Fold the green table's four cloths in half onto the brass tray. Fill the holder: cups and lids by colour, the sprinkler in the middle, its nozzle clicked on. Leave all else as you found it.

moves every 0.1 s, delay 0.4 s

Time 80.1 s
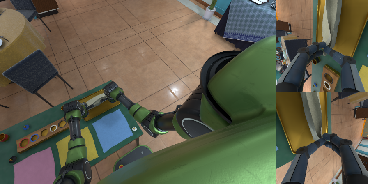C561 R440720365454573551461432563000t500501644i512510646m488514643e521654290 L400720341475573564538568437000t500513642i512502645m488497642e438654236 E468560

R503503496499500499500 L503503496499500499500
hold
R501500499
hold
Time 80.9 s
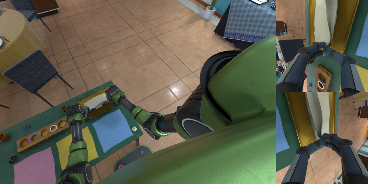C561 R443726360456576548460436565000t500501644i512510646m488514643e523654288 L403726336477576561540564435000t500513642i512502645m488497642e439655234 E468560

R492501514502500501500 L492502513502500501500
R491502515502500501500 L490501515502500501500
R490503515502500501500 L491503515502500501500
R491505514502500501500 L491504515502500502500
R491506514502500501500 L492506514502500502500
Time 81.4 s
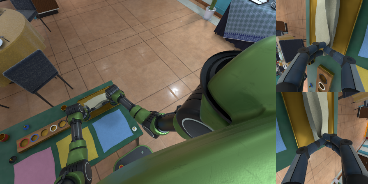C561 R441726363455575548460435565000t500501644i512510646m488514643e521654289 L401726338476575561540565435000t500513642i512502645m488497642e438654236 E468560

R493509513502500501500 L492508513
R493510513502500501500 L492510512502500501500
R493512512502500501500 L492512512
R493512512 L493513511501500501500
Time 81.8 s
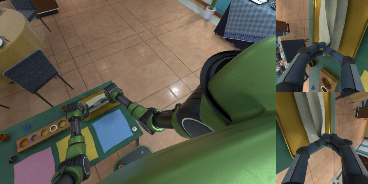C561 R438728368455574550461433563000t500501644i512510646m488514643e518652293 L398728343475574563539567437000t500513642i512502645m488497642e436652241 E468560

R494513510500500500500 L494513511500500500500
R495513510499500499500 L494514509499500499500
R495515509497500499500 L495515509498500499500
R495516508497500498500 L495515508497500498500
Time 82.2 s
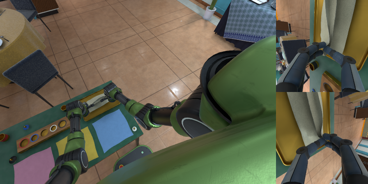C561 R435732373454572552462431562000t500501644i512510646m488514643e513649298 L395732348475572565538569438000t500513642i512502645m488497642e434650246 E468560

R495515507497500498500 L496515507497500498500
R497513506497500498500 L496513505497500498500
R498509504 L498510503
R500505501e468457534 L499505501498500499500
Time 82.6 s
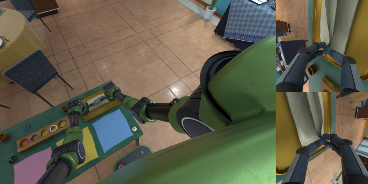C561 R433737376454573551461432563000t500501644i512510646m488514643e507645304 L393737352475573564539568437000t500513642i512502645m488497642e430646254 E468560

R502500498e476467525 L500502499
Re487480514 Le494486514
Re496493505 Le497493507
Re500499501 Le500500501
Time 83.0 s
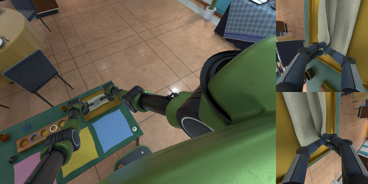C561 R432742379456575549460435565000t500501644i512510646m488514643e498635314 L392742354476575562540565436000t500513642i512502645m488497642e425637265 E468560

Re500501500 Le500501500
Re501502500 Le500501500
Re501502499 Le500501500
Re501502499 Le500501500
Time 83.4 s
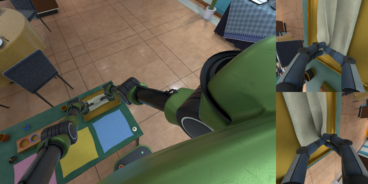C561 R432743378456576548460435565000t500501644i512510646m488514643e492626320 L392743354477576561540564435000t500513642i512502645m488497642e423632271 E468560

Re501502500 Le500501500
hold
R501496498e516524484 L502494497
R503490496e532543468 L504490495
R507485491 L506484492501500501500
R509479488 L507480489
R509478487501501501500 L508478487
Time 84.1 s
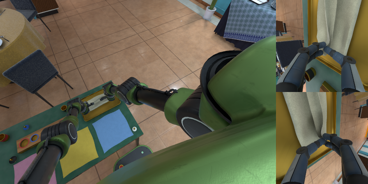C561 R432743378456576548460435565000t500501644i512510646m488514643e492626320 L391743354477576561540564435000t500513642i512502645m488497642e423632271 E468560

R508480487 L508479487
R508482486 L509482486
R509483486 L509483486
R510484484 L510484485
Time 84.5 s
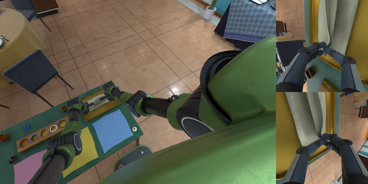C561 R433739377456576548460436565000t500501644i512510646m488514643e503641308 L393739352477576561540565435000t500513642i512502645m488497642e428642260 E468560

R511485483500500500500 L510485483
R511487482 L511487482500500500500
R511489482499500500500 L512489481
R511493481 L512493481
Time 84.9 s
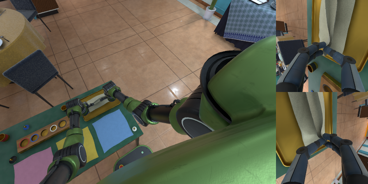C561 R435733373456576549460435565000t500501644i512510646m488514643e511648300 L395733348476576561540565435000t500513642i512502645m488497642e432648250 E468560

R512497480 L512497480499500499500
R512502479 L512501480
R512505481 L512504481
R510509484 L510508484
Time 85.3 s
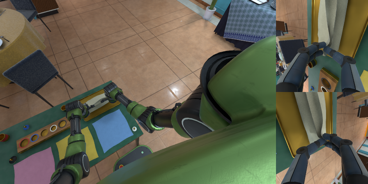C561 R439728367456576548460435565000t500501644i512510646m488514643e517652294 L399728342476576561540565435000t500513642i512502645m488497642e436652242 E468560

R507513489 L506511489
R501513498 L501511498501500501500
R496511507 L495509508
R491506515501499500500 L491505515
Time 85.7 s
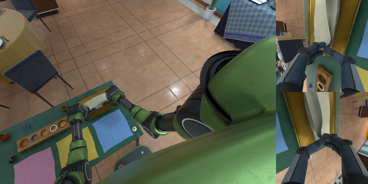C561 R443728361456576548460436566000t500501644i512510646m488514643e522654288 L403728336477576560540564434000t500513642i512502645m488497642e439654235 E468560

R489503519 L489503518501500500500
R489502519501500501500 L488501519
R489501519 L489502518501500501500
R489503518501500501500 L489503518
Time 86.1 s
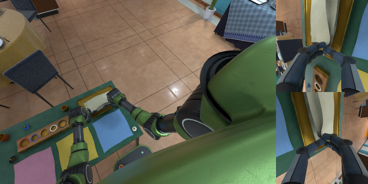C561 R444732359456576548460436566000t500501644i512510646m488514643e522654288 L403732335476576561540565435000t500513642i512502645m488497642e439655235 E468560

R489505517 L490506517501500501500
R490507517501500500500 L490508517
R490509517501500501500 L490510516501500500500
R491510516 L490511516
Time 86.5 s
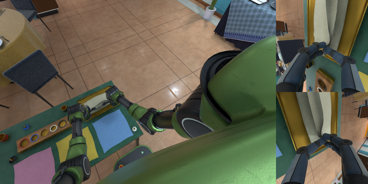C561 R440734366456575549461435565000t500501644i512510646m488514643e517652293 L400733341476575562540565436000t500513642i512502645m488497642e436652241 E468560

R491511516 L490512515
R492511514501500500500 L491512514
R493510512 L492511512
R496507509 L494509508
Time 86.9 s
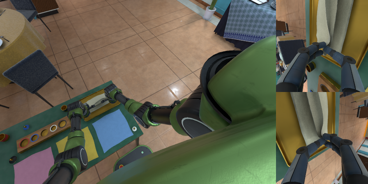C561 R436736372455575549461434564000t500501644i512510646m488514643e511648300 L396736347476574562539566436000t500513642i512502645m488497642e432648250 E468560

R498504505 L496506504
R500502502 L499502501500500501500
hold
hold
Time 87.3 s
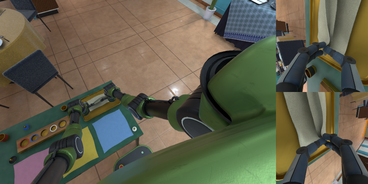C561 R433741377455574550461433563000t500501644i512510646m488514643e503641309 L393740352476574563539567437000t500513642i512502645m488497642e428641260 E468560

hold
hold
hold
hold
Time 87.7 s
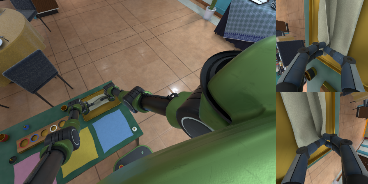C561 R432742379455574550461433563000t500501644i512510646m488514643e498635313 L392742354475574563539567437000t500513642i512502645m488497642e425637266 E468560

hold
L501497497
hold
hold
hold
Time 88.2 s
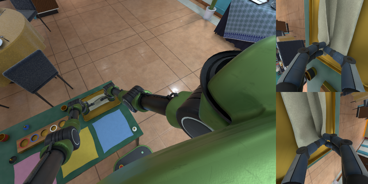C561 R432743379455574550461433563000t500501644i512510646m488514643e498635314 L392742354475574563539567437000t500513642i512502645m488497642e425637266 E468560

hold
R502495497 L501496497500500499500
R503492495499500499500 L502493496
R505489491498500499500 L504490493499500499500
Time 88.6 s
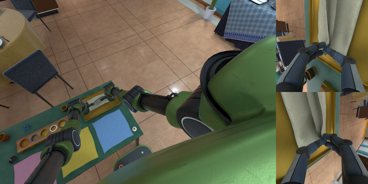C561 R432742379455574550461433563000t500501644i512510646m488514643e498635314 L392742354475574563539567437000t500513642i512502645m488497642e426638265 E468560

R507486489498500499500 L506487490498500499500
R509487487497500499500 L508488487497500498500
R509488486497500498500 L508490486497500498500
R509492485497500498500 L509494485497500497500
R509497485496500497500 L509497485496500497500
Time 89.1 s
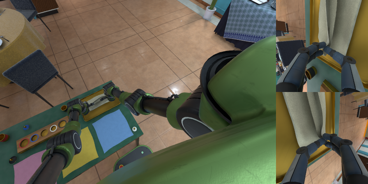C561 R433741378455575549461434564000t500501644i512510646m488514643e501639310 L392741353476574562539566436000t500513642i512502645m488497642e427640261 E468560

R509503486496500497500 L508502486496500497500
R507507490496500497500 L506507489496500498500
R503511495496500498500 L503511495496500498500
R500511500496500498500 L500511501496500498500
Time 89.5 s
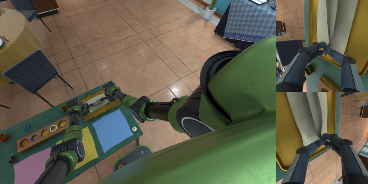C561 R435737374457577547459437566000t500501644i512510646m488514643e507645304 L394737349478577560541563434000t500513642i512502645m488497642e430645255 E468560

R498508503 L498508503
R499505503 L498505503
R500502501 L499502501
hold
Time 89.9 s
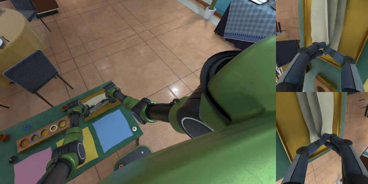C561 R437739370459581543457442569000t500501644i512510646m488514643e507645304 L397739345480580556543558431000t500513642i512502645m488497642e430645254 E468560

R501499499
hold
hold
hold
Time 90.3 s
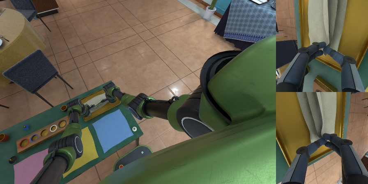C561 R437742371460582541457444571000t500501644i512510646m488514643e504641307 L396742346481582554544556430000t500513642i512502645m488497642e428642259 E468560

hold
hold
L500499499
L501500499
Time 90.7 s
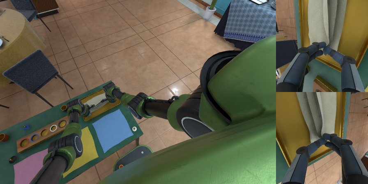C561 R437742371460582541457444571000t500501644i512510646m488514643e503641308 L396742346481582554544556430000t500513642i512502645m488497642e427642260 E468560

hold
hold
hold
hold
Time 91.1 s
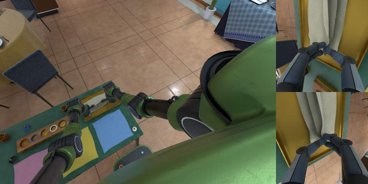C561 R437742371460582541457444571000t500501644i512510646m488514643e503641308 L396742346481582554544556430000t500513642i512502645m488497642e428642260 E468560

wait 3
R502499497
R503499494 L500499499
R505500492
R506500491 L500499499499500500500
R505500492500500500500 L501499498
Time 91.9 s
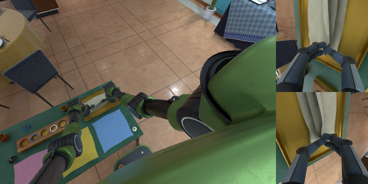C561 R437742371460582541457444571000t500501644i512510646m488514643e503641308 L396742346481582554544556430000t500513642i512502645m488497642e427641260 E468560

R504500494
R502499496
hold
hold
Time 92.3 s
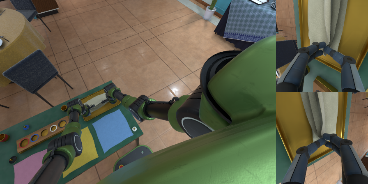C561 R438742369461582541457444571000t500501644i512510646m488514643e506643306 L396743347481582554544556429000t500513642i512502645m488497642e427641261 E468560

hold
Rt500520487i500479491 Lt500483492i500516491
Rt500508493i500489494m500498499 Lt500491496i500505495m500497500
Rt500485500i500507499m500509502 Lt500506501i500484501m500483504
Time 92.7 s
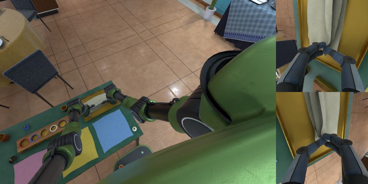C561 R438742368461582541456444571000t500501644i512510646m488514643e507644304 L396743346481583553544555429000t500513642i512502645m488497642e427641261 E468560

Rt500469502i500519500m500517503 Lt500518503i500469501m500474505
Rt500469503i500522501m500518503 Lt500522504i500470502m500475505
Rt500477502m500511502 Lt500515503i500478501m500484502
Rt500491500 Lt500506501i500490500m500493500
Ri500502500 Lt500501500
hold
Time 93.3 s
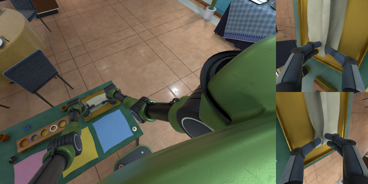C561 R438742368461582541456444571022t500482645i512520646m488524646e507644304 L396743346481583553544555429024t500523644i512484646m488479646e427641261 E468560

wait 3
R501499500
R499499503 L499499501501500501500
R498499506502500501500 L497499503502500501500
R495499510503500502500 L495498506504500502500
R494500513504500503500 L494498508504500502500
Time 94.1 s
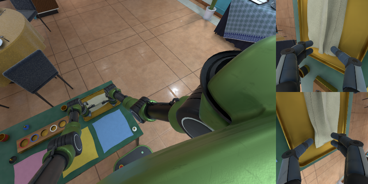C561 R438742368461582541456444571046t500468645i512531646m488531647e507644304 L396743346481583553544555429046t500532646i512469647m488469646e427641261 E468560

R492499516505500503500 L493498509505500503500
R492499516505500503500 L492498510505500503500
R492497516505500503500 L493498510506500504500
R492496515505500503500 L493496510506500504500
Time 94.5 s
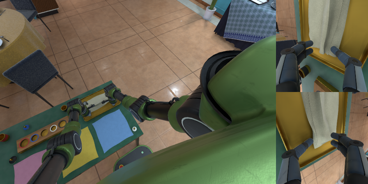C561 R438743370460581542457443570046t500468645i512531646m488531647e506643306 L395743348480581555543557430046t500532646i512469647m488469646e427640262 E468560

R492495514506500504500 L494495509506500504500
R492493513507500504500 L494492509506500504500
R495489510506500503500 L495489507506500503500
R498484505505500502500 L497484503505500503500
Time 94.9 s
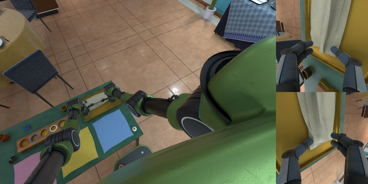C561 R435743375457578546459438567046t500468645i512531646m488531647e501639311 L392743351478578559541562433046t500532646i512469647m488469646e425637265 E468560

R501480501503500502500 L500481498
R503479497 L501479495
R504479496 L502479495
R505480496500500500500 L502480495500500500500
